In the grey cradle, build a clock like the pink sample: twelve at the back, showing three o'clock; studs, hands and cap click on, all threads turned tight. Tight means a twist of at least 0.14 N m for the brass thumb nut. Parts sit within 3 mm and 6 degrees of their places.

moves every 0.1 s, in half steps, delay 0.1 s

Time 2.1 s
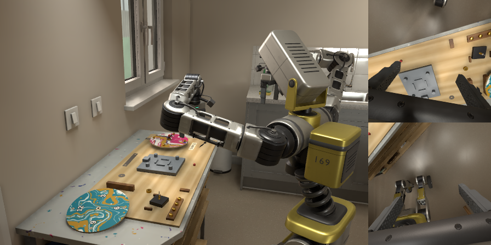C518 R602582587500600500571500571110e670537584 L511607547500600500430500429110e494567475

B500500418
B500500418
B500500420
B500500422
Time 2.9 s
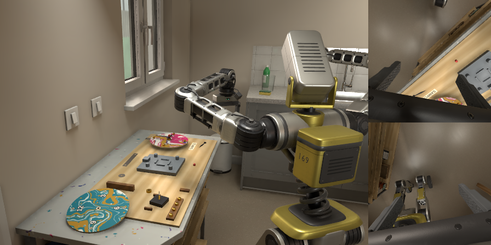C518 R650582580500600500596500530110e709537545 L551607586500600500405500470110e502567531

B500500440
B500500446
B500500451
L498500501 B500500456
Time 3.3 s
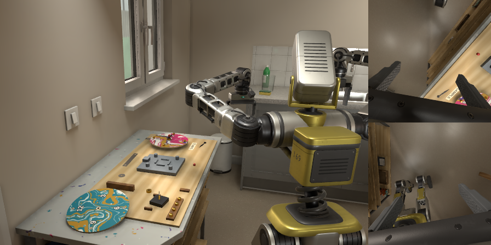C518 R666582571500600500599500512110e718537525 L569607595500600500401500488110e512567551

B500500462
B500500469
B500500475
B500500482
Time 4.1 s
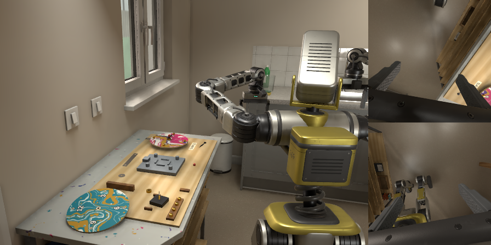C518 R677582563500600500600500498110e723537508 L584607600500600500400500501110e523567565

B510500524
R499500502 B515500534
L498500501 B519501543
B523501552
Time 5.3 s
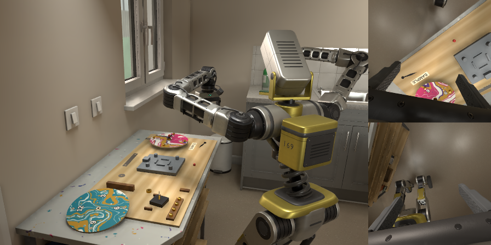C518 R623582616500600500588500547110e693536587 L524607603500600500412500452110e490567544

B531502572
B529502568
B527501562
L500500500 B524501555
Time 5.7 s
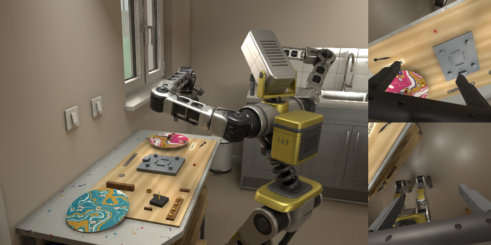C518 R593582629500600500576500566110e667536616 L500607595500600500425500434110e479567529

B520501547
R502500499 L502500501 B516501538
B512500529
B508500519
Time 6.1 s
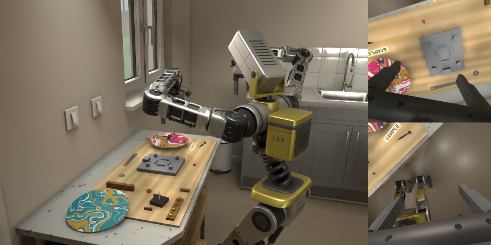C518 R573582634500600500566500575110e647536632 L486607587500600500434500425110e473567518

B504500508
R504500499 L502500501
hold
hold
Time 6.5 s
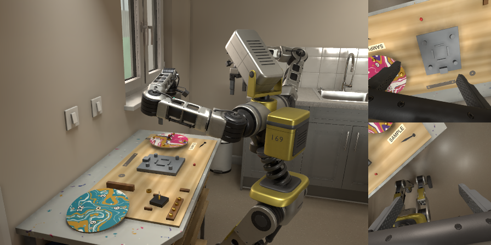C518 R570582634500600500564500577110e642537636 L484607586500600500436500423110e472567516

hold
hold
hold
R501500504499502502500
R500498508498506507500
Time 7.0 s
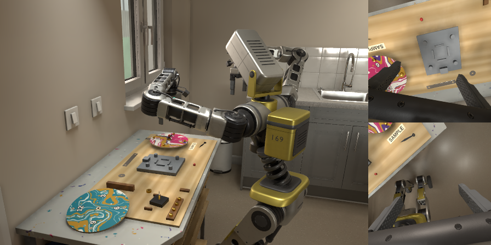C518 R571582635500600500564500577110e642537636 L484607586500600500436500423110e473567516

R500496513497510511500e518510499
R501496516496512514500e523514499
R500494521493514517500e528522502
R500494527491518519500e532528503
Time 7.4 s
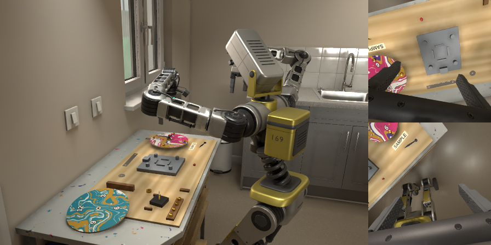C518 R571581638491600497570508571110e646539636 L484607586500600500436500423110e472567516

R500494529491520524500e536534502
R499496532487520527500e539542505
R498496534486522529500e538548507
R495496537485522532500e536554508
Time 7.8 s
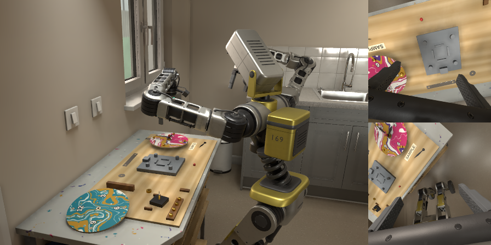C518 R571580644471595491576529558110e654547637 L484607586500600500436500423110e472567516

R490498536481522533500e532560509
R486500538479522536500e527570513
R480500537476522537500e518576518
R473500533474518537500e508578520
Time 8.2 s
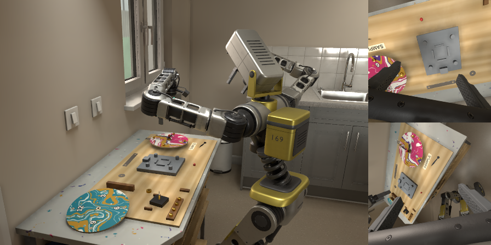C518 R568579653445582485573556539110e661561639 L484607586500600500436500423110e472567516

R463502528473516535500e497580524
R451502525471512536500e485580527
R439500519471508534500e473580529
R427496508470504532500e457574532 Le502496499
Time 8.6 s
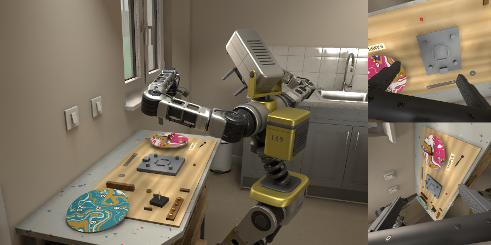C518 R559580659423559476557581516110e660578644 L484607586500600500436500423110e472567516

R415492496469500530500e445568533
R399482483469496530500e428562537
R390480469472494525500e417540536
R389478450477490520500e407530532
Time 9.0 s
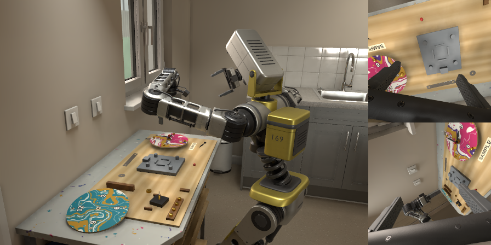C518 R539577657413534464537593497110e647593652 L484607586500600500436500423110e473567516

R388480434481486512500e404512529
R390490421487482504500e401496524
R400508413494480494500e403486517
R417532412501482483500e411476510
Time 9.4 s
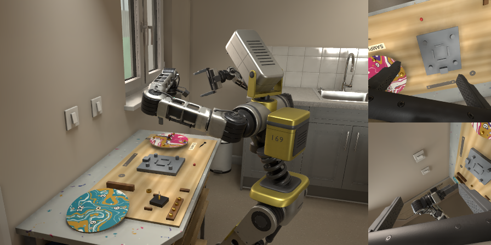C518 R514574641416523450533594489110e626597659 L484607586500600500436500423110e473567516

R434558420506484473500e422468505
R452580433512484465500e435466501
R470594449519486461500e445462498
R485600463523488459500e451460496
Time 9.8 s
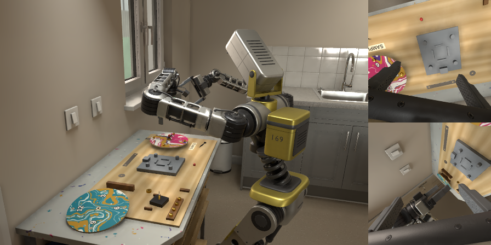C518 R501588625431544442554584500110e608590660 L484607586500600500436500423110e473567516

R497600476525490457500e454462493 Le500502500
R506596492527494458500e460464491
R513588502530496460500e465458490
R519578515530498462500e465460488
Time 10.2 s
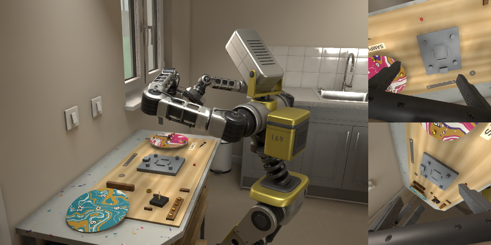C518 R500610620453573450576562519110e597582659 L484607586500600500436500423110e473567516

R522568525529500464500e469462487
R524558532530502468500e475462487
R526548538529504470500e477464486
R525538541527504473500e479466486
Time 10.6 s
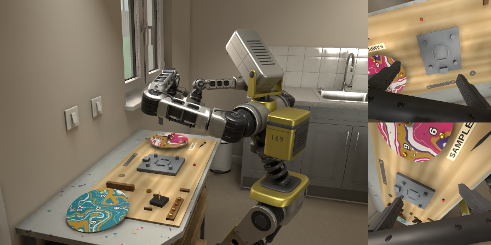C518 R505624626475592469589534529110e591573656 L484607586500600500436500423110e473567516

R525530541527504477500e483468486
R525522541523504480500e486472488
R522514537522506483500e488476489
R519510534519506486500e488480489
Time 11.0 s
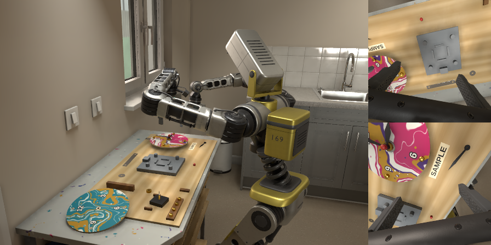C518 R511630635491599488595512530110e587567653 L484607586500600500436500423110e473567516

R515506529515504487500e491484490
R513504523512502490500e494488494
R509502516508502493500e496490495
R505502509
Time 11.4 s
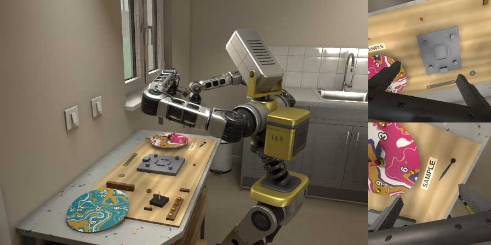C518 R514632641499600499596501528110e585563651 L484607586500600500436500423110e473567516

R501500504
hold
hold
L500510479500498500500
L497522457500496500493
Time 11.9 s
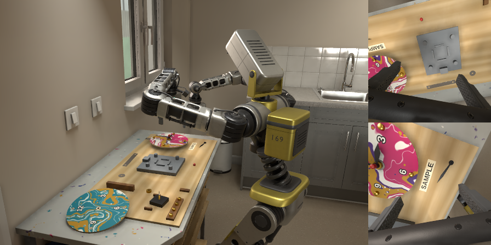C518 R514632642500600500596500528110e585562650 L484607586500600500436500423110e473567516

L495532435500494500500
L495540420500494500495
L496544411500494500500
L495544409499492498495
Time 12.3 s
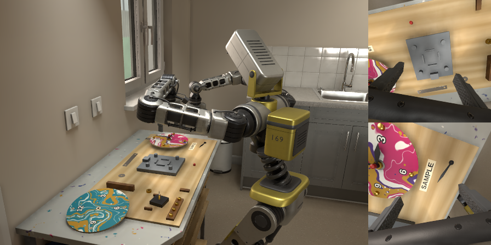C518 R514632642500600500596500528110e585562650 L483614573500600500439500421098e470571503

L495544409499492498500
L495546409500492500496
L494544410498492501500
L494544410498492501495
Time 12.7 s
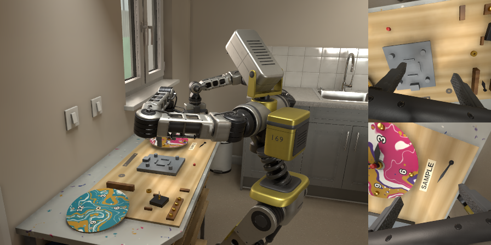C518 R514632642500600499596500528110e585562651 L482624553500600501444501417089e472578481

L494544410500494500500
L495544409499494498495
L495544409499492498500
L494544410498492501495
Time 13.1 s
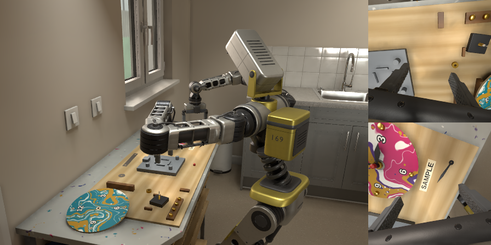C518 R514632642500600500596500528110e585562651 L480634532500600501449501414079e481583460

L494544410498492501500
L495544409500492500496
L494542412500494500500
L495540420500494500500e572500449
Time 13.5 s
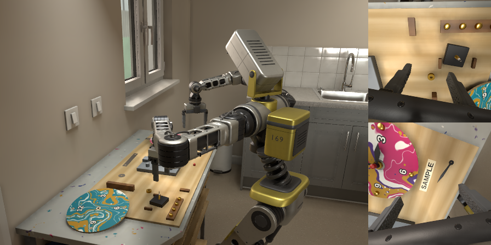C518 R514632642500600499596500528110e585562651 L479644512500600500454500411070e497585442

L496530439500494500500e556500464
L498520459498496501500e535502479
L498510480
L498502494500500500497
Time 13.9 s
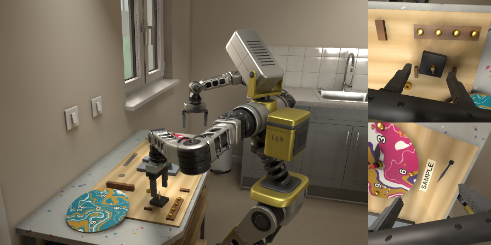C518 R514632642500600500596500528110e585563650 L479650498500600500457500410070e509585434

L500500500500500500497
L500500500
hold
hold
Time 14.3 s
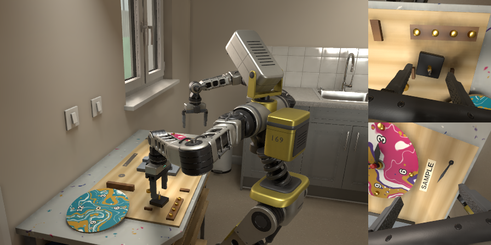C518 R514632642500600500596500528110e585563650 L478651498500600500457500410067e510585434

L498514501500498500500
L498530501
L500534500
L500532500
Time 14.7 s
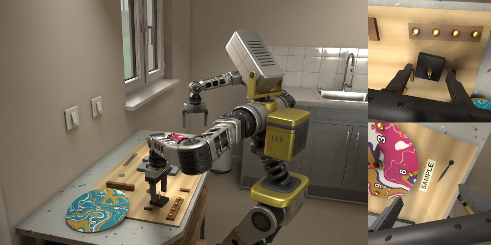C518 R514632642500600500596500528110e585563650 L478655498500600500458500409067e509585434

L500524500
L500516500
L500508500
hold
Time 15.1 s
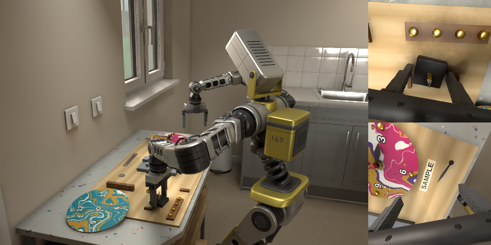C518 R514632642500600500596500528110e585563650 L478660498500600500458500409067e508584435

hold
L500500500500500500460
L500500500500500500460
L500500500500500500460
L500500500500500500490
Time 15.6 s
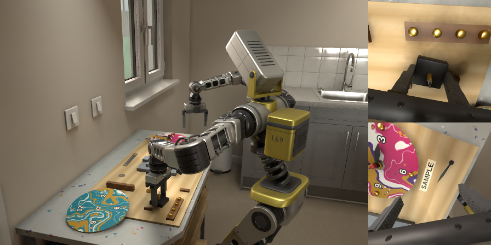C518 R514632642500600500596500528110e585563650 L478660498500600500458500409055e508584435

L500500500500500500490
L500500500500500500490
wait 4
L499474502
L500450506
L500444529500498500500
L498448557500496500500
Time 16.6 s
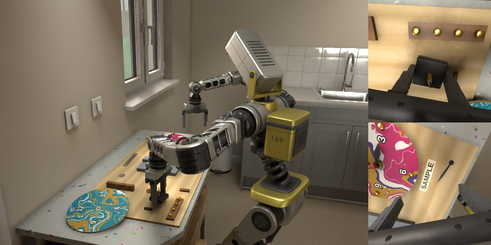C518 R514632642500600500596500528110e585563650 L478654498500600500458500409055e508584435

L496468583500494500500
L497488599500492500500
L495498606500492500500e407502585
Re500496500 L495500608500494500500e416496595
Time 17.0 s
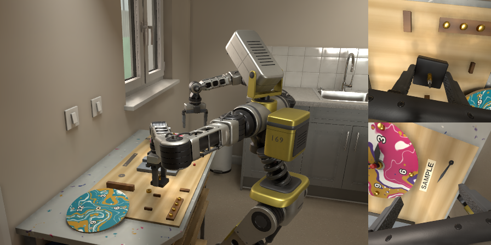C518 R514632642500600500596500528110e585563650 L477647515500600500462500407055e493586445

L497500606502494499500
L497498606502492499500
L497500607500492500500
L497500607501494502500
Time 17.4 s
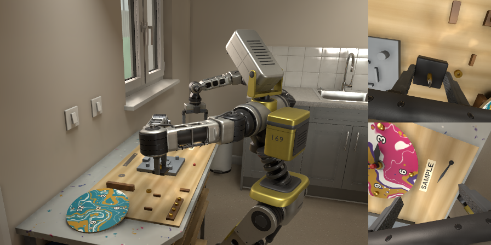C518 R514632642500600500596500528110e584562650 L477647539500600500468500405055e477585467

L497498606502494501500
L497498606502494499500
L495502602500494500500
L497510593501494502500
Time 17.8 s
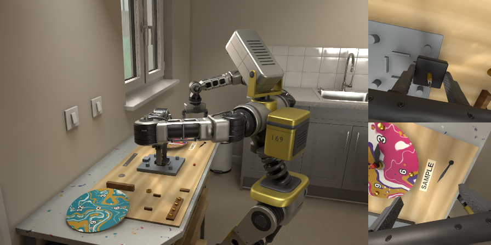C518 R514632642500600500596500528110e584562650 L476647562500600500473500404055e469586491

L498520563502496501500e500504563
L498528534502498499500
L497520511
hold
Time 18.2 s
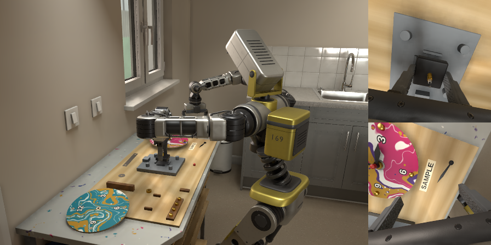C518 R514632642500600500596500528110e584562650 L475651577500600500476500403055e469587506

hold
L500500500
hold
hold
